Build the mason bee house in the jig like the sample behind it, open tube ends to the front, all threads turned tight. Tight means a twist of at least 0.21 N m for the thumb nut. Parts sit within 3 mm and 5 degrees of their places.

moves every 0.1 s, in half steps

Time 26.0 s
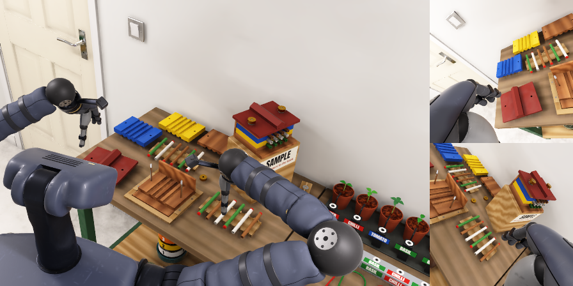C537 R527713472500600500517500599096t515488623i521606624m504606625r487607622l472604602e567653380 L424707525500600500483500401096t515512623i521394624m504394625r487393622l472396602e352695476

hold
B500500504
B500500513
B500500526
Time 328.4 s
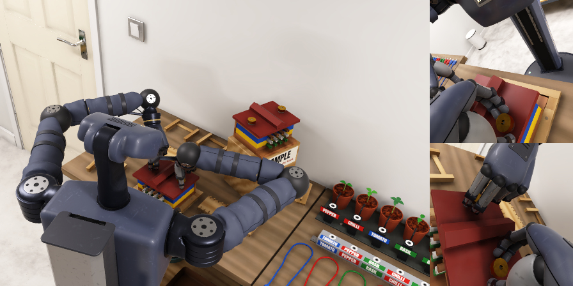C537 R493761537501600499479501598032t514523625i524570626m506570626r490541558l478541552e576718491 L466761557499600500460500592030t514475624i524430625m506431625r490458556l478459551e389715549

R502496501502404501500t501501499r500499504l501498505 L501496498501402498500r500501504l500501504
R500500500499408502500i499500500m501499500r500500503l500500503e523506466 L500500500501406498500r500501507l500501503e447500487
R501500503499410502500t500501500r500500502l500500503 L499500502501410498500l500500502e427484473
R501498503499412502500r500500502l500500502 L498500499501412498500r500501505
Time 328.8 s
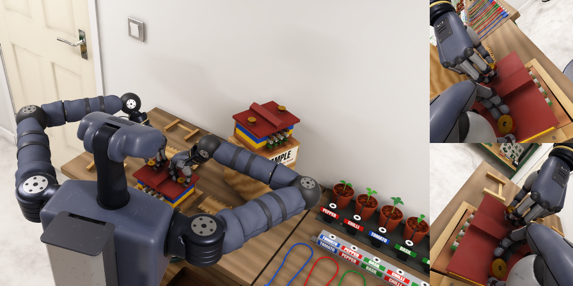C537 R493761537501600499421501562032t515523624i524570625m506570625r490540562l478540557e581719484 L466761557499600500411499545030t514476624i524430625m506431625r490460564l478461556e372713545

R500500500499414502500i500499500r500500502e488532521 L498498499501412498500r500500502l501500502e447450470
R500500500500416500500r500500502l501500501 L501498498501416498500r500500501
R500500500502420501500r500500502l501500501 L500498500501420498500l500500502e481440476
R500500500502422501500r500500502 L500500500498424499500l500500502
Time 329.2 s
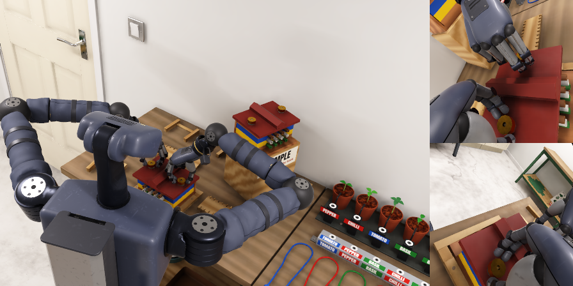C537 R493760537500600500400500506031t515524624i524570625m507570625r490540565l479540558e577724490 L466761557500600500401500485030t514476624i524430625m506431625r490460566l479461558e365702539

R500500500500424500500 L501500498498424499500e507462492
R500500500500422500500l500499501 L501500498500422500500e511496506
R500500500500420500500 L500500500502420501500e520530520
R500500500500432500500t500507500i500493500m500492500 L501498503500430500500t501492500i500507500m500506500e530534524
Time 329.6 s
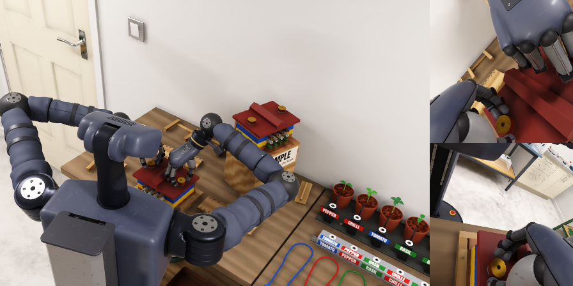C537 R493760537500600500413500450031t515524624i524570625m507570625r490540566l479539560e568727500 L466761557499600500425499434030t514476624i524430625m506431625r490460566l478461559e367701540

R499500502500458500500t500505500i500496500m500496500 L501498503501454498500t501498500i500502500m500501500
R500500500501486498500t500506499m499497499r500500499l500501499 L502498501500484500500t501494499i500502500m500501500r500500499l501500499
R501500498501510498500t501508498i499497499m499498499r500500497l501500497 L503500499500510500500t501490497i499501499m500501499r500500497l501500497
R501500498500532500500t501511497m500497498 L502500501500532500500t501489497i499503499m500503499e482498491
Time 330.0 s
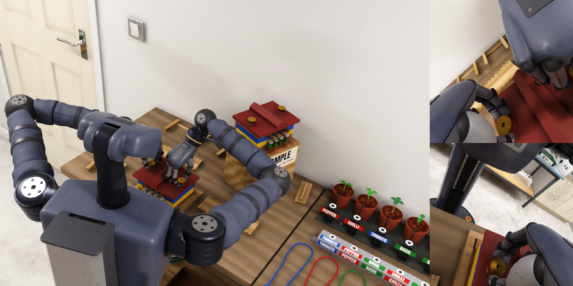C537 R493760537500600500422500437022t515528624i523566625m506565625r490540565l479539559e565727503 L466761557500600500436500423025t515473624i524434625m506433625r490460565l479461558e369703541

R500500500500556500500m500497499r500500497l501500497 L499500502500556500500t501488497i499504499m500505499r500500497l501500497e475478482
R501500498500570500500t502511497i500495499m500497499r500500497l501500497 L501498503500570500500r500500497l501500498e477474481
R499500497500576500500r500500497 L501498503500576500500l500500498
R499500497500576500500r500500497l500500498 L501498503501576498500m500502499r500500497l500500498
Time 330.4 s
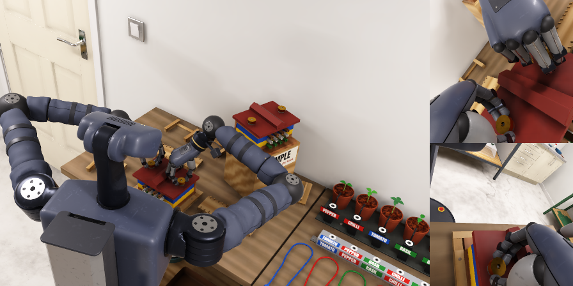C537 R493761537501600500402501479019t513529624i524564625m506563624r490540561l480539555e573726495 L466761557499600500409499459022t516472624i523436625m506436624r490460561l479461555e365700538

R499500497500574500500t504510498r500500497l500500498 L501498503499576497500l500500498
R499500497502578501500t505510498l500501498e533478457 L501498503499578497500t499489497r500499497l500499498
R499500497501584503500r500501498l500501498 L501498503501584498500i500503499l500499498
R499500497501588503500 L502498501501588498500t498489497i500504499r500499498
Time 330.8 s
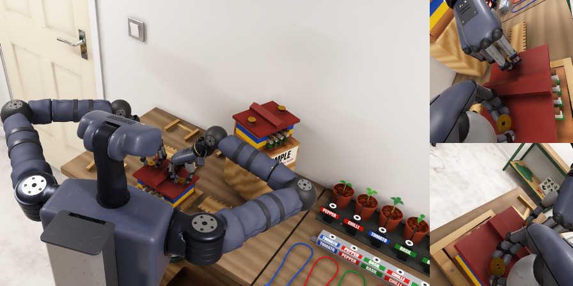C537 R493761537501600500407501536019t513529624i524564625m506563624r491540558l479540553e580722486 L465761557499600500401499516021t516471624i523435625m506436624r490460558l479460552e367708541

R497500497500588500500 L502498501498590499500t498490498i500505499r500499499l500499499
R497500497500588500500r499501499l500501499 L502498501498590499500m500503499r500499499e567520527
R496500499500592500500 L503500499498594499500l500499499
R496500499502598501500 L503498499498598499500
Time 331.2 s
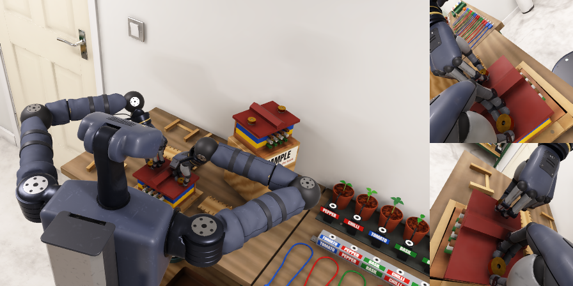C537 R493761537501600499447501585019t513529624i524564625m506563624r490541557l479541551e580719486 L465761557499600500432499573021t515471624i524435625m507436624r490459557l478459551e380714547

R496500499502602501500t506510498r500501499l500501499 L502498501498604499500r499499499e595506520
R496500499502608501500 L502500501498608499500
R496498500503596499500t503506499i499497500m500499500 L503500499500596500500t499494498i500503499m500502499r500499500e585498508
R495498502501560498500t500501500i500499500r500500501l500499501 L501498498498562499500t500499500i500501500m500501500r501500500
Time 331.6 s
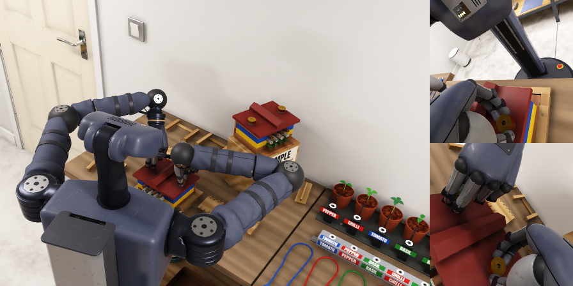C537 R493761537500600500518500598020t514529624i524565625m506563624r490542556l478542551e569715499 L466761557499600500498500600021t515471624i524435625m507436624r490458556l478458551e399715551

R495500502501528498500t499499500i500501500m500501500r500499501 L500498500498528499500t500502500i500499500m500499500
Rt500498500i500503500m500503500 L500500500t500503500i500498500m500497500r500501500
Rt501497500i500504500m500504500 L500500500500502500500t500503500i500497500m500496500
hold
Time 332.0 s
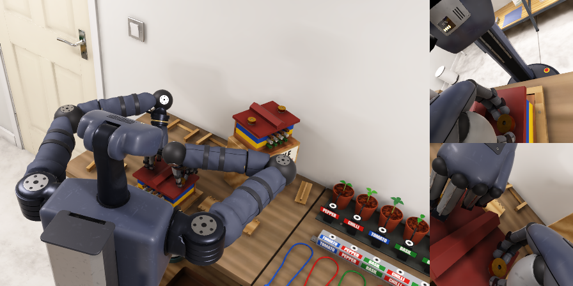C537 R493761537500600500530500595025t512526624i524567625m506566624r490541557l478541552e565714502 L466761557500600500511500599026t515474624i524432625m507433624r490459556l478458551e402715551

Lt500502500r500500503l500500502
Rt501499500i500501500m500501500r500500502l501500502 Lt500502500m500499501r500501504l500501503
Ri500501500m500502501r500498503l501499504 Lr499499505l501502506
R501500498500490500500t501499500r500499505l500499503 L498500499500490500500m500499501r500501505l500501504
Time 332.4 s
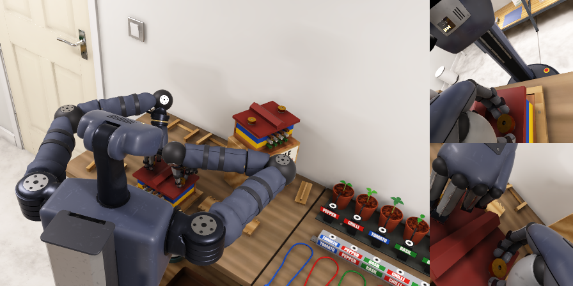C537 R493761537501600500530500595029t514525624i524569625m506568625r490540559l478540553e565714502 L466761557500600500511501599030t515476624i524431625m507431625r490459560l478460554e402715551

R501500498500478500500t501499500l500499505 L497500501500478500500i500499500r500501504
R501500498499446502500m500501500 L497500501500446500500r500501503l500500502
R501500498499412502500r500500502l501499504 L500500500502412501500r500500502e420498492
R503500499500398500500r500500502l501500502 L498498499500398500500r500500502
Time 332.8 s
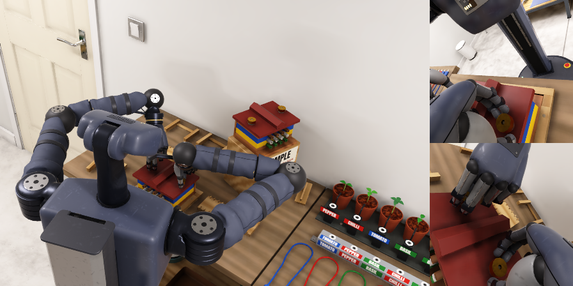C537 R493761537500600499492501600030t514524624i524569625m506569625r490540563l478539558e574716494 L466761557499600500473500596031t515476624i524430625m507430626r490460565l478460557e392716550

R501498498502400501500r500500502e550498433 L499498497501400498500l500500501
R500498500501404503500r500500502 L498500499501404498500
R499498502499408502500 L498500499501408498500l501500501e420482473
R499498502499412502500r500501501 L500500500501410498500
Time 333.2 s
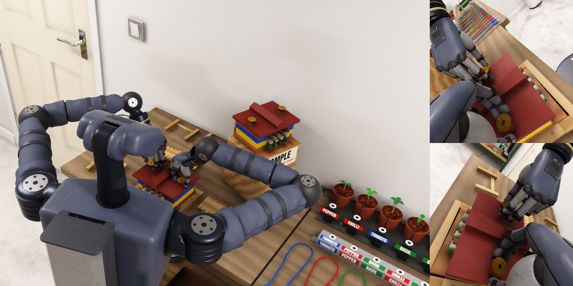C537 R493761537501600499429501570031t514524624i524569625m506570625r490539565l479539560e581717484 L465761557499600500416499555031t515476624i524430625m507430626r490460566l478460558e374714545

R501498503501414503500 L502498501501412498500e444466473
R502498501501414503500e485540524 L500498500499414497500l500501501e458450474
R500500500500416500500 L499498497498418499500
R498502499500420500500 L501500498500422500500
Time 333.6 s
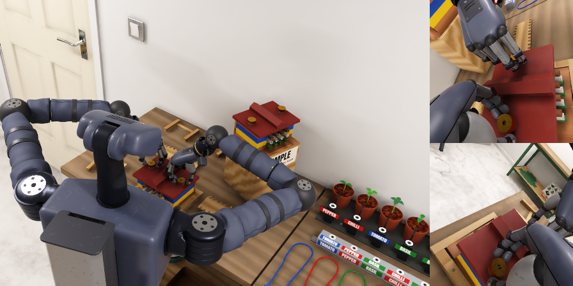C537 R493761537500600499401500515031t514524624i524569625m506570625r490540566l479539560e578724488 L465761557499600500400499495031t515476624i524430625m507430626r490460566l479461559e365704540

R500500500500424500500 L502500501500424500500
R500502500500424500500 L500500500500424500500
R500500500500424500500 L500500500500422500500e514496507
R500500500500422500500t501501500i500499500 L500498500501422498500i500501500m500501500e521526518
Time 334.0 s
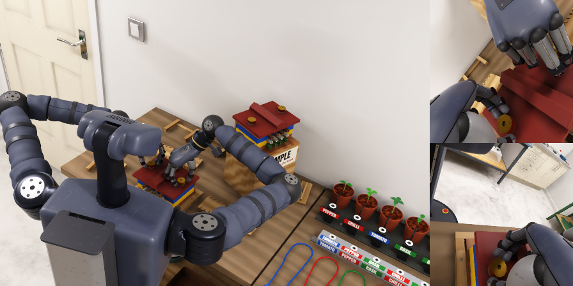C537 R493761537500600499408500460031t514524624i524569625m506570625r490540566l479539560e570727498 L465761557499600500418499443031t515476624i524430625m507430626r490460566l479461560e366698539

R499500502500438500500t501509500i500490500m500491500 L501498503501436498500t500491500i500509500m500510500e527528520
R499500502500464500500t501503500i500498500m500499500 L501498503500462500500t500498500i500501500m500502500
R501500498501492498500t500507499i499497499m500497499r500500499l500500499 L501500498500490500500t500493498i499503499m500503498r500500498l500500499
R501500498501514498500t500510497i499496498m500498498r500500497l500500497 L503500499500514500500t501490497i499502499m499502498r500500497l501500497
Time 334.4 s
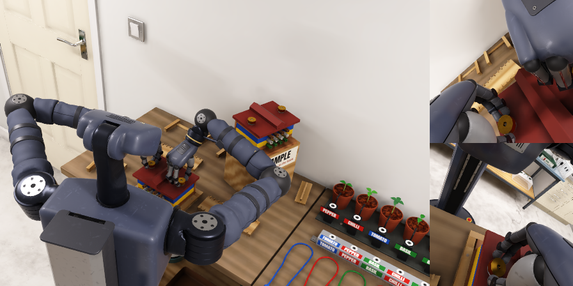C537 R493761537500600499424500435024t515527625i524566625m506566625r490540566l479539559e564727503 L465761557500600500439500421025t515474624i524434625m507435625r490460566l479461559e369702542

R501500498500538500500t501511497m500496499 L501500498500538500500t501489497r500500497e481494489
R500500500500560500500t502511497i500495499m500496499r500500497 L500500500500560500500t502490498i500503499r500500497l501499497e477472481
R501500498502572501500r500500497l501501498 L500498500500572500500t501490498i500504499m500503499r500500497l501499497e481476482
R499500497502574501500i499495499l501501498e545486453 L502498501500576500500t500490498r500500497
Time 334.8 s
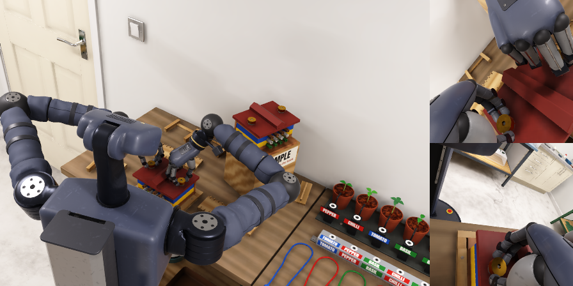C537 R493761537501600500405501469020t514529624i524564625m506564624r490540562l479540556e571727496 L465761557499600500413499450020t516471624i523435625m506437624r490460562l479460556e365699539

R498498499500574500500r500500497l501501498 L501498503499574497500t499493499i500503500m500502500r500500497l500500498
R500498500500574500500r500500497l500500498 L499498502499574497500t499494499m500501500r500500497l500500498
R501500498502578501500t503510498i499496499l500500498 L500500500500580500500t499492498i499503499l500500498
R501500498502584501500t503507499i499497499m500499500r500501497l500500498 L500500500500586500500t499491498i499505499m500502499r500499498l500499498
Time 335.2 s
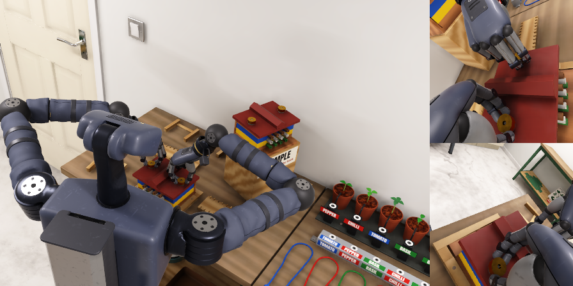C537 R493761537501600500403501524020t514529624i524564625m506564624r491540559l479540553e579723487 L465761557499600500400499503021t515471624i524434625m506436625r491460558l479460553e365706540

R500500500500588500500l500501498 L500500500500588500500t499493498i499504499e543538527
R498500499500588500500t503508498i499495499m500498499 L500500500500590500500t499492498i500505499m500503499
R498500499500588500500t503509498m500497499r499501499e496492505 L500500500500590500500t499495498i500504498m500502499r499499499l500499499e567518527
R498500499499592502500t503510497l500501499 L500500500500592500500t499495499i500504499
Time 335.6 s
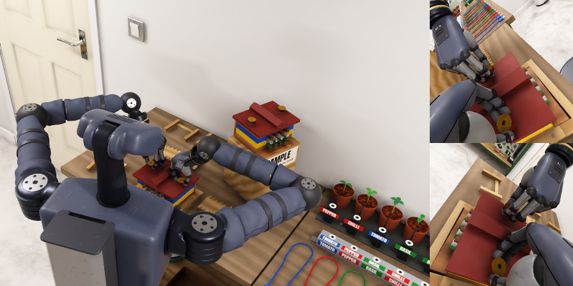C537 R493761537501600500436501577020t514529624i523565625m506564624r490541557l479541552e581719484 L465761557499600500423500563020t514470624i524435625m506436625r490459557l479459552e376713546

R498500499500598500500r499502499 L500500500500598500500r499498499
R498500499500602500500i499494498 L498500499500604500500m501503499e594502518
R497500501500608500500e435482578 L498500499500608500500t500493498i499505499
R499498502501590498500t502505499i500497499m500498499 L498498499500588500500t500496499i500502499m500502499
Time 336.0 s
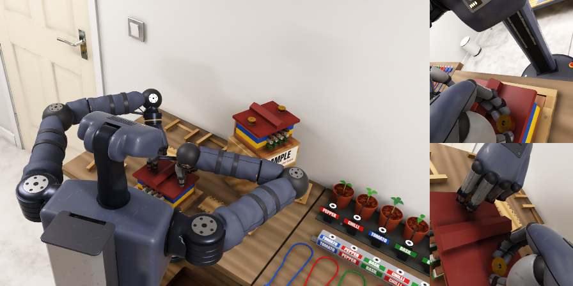C537 R493761537499600500505500600020t514529624i523565625m506564624r490543556l478542551e572717496 L466761557500600500487500599020t514471624i524435625m507436625r490458556l478458551e396713550

R499498502500552496500t500501500i500500501m500501500r500499500 L498500499500552500500t501500500i500499500m499500500r500501500
R498500499499516497500t500499500i500502500m500502500 L498500499502514501500t500502500i500498500m499498500
R498498499498490499500t500498500i500503500m500503500 L498500499502488501500t500503500i500497500m500497500
R500500500498458499500t501497500i500504500m500504500 L500500500500458500500t500503500i500497500m500496500
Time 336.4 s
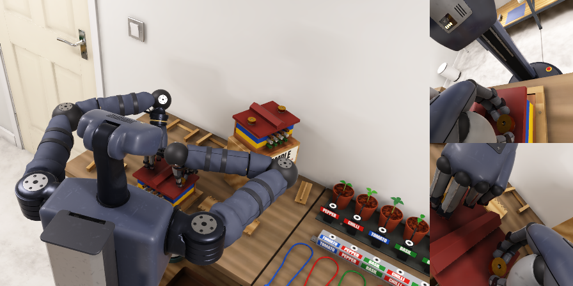C537 R493760537500600500523500597024t514527624i524566625m506566624r490542556l478542551e567716500 L466761557500600500505500600024t514473624i524433625m506434625r490458556l478458551e400713551

R500502500498422499500i500503500 L500500500500422500500
R501502498500402500500m500501500r500500502l500499501 L497500501500400500500t501502500r500501504l500501503e409498488
R501498498500400500500t500499500m500501501r500499504l501498503 L498498499500398500500m500499500r500501503
R500498500500404500500r500499507l501498506 L500498500500402500500r500501507l501502506
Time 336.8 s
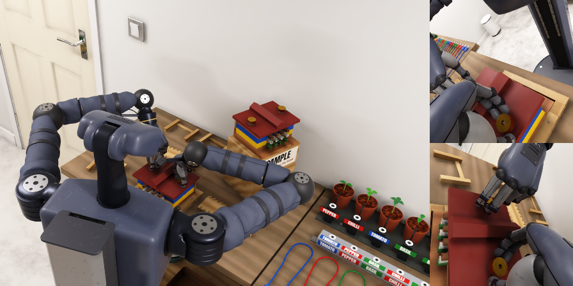C537 R493761537501600499461501592029t514525624i524569625m506569625r490542558l478541552e579720488 L465761557499600500444499583029t515475624i524431625m506432625r490459559l478459553e384713548

R502498501499408502500t501499500r500499506l500499504e524492464 L500498500501406498500m501499500l501501504e420484475
R502500501499410502500 L500500500501410498500l500500503
R501498503501412503500r500500502l500500502 L498498499501412498500r500500502l500500502
R499500502499414502500r500500502 L499500497501414498500r500500502e453450470
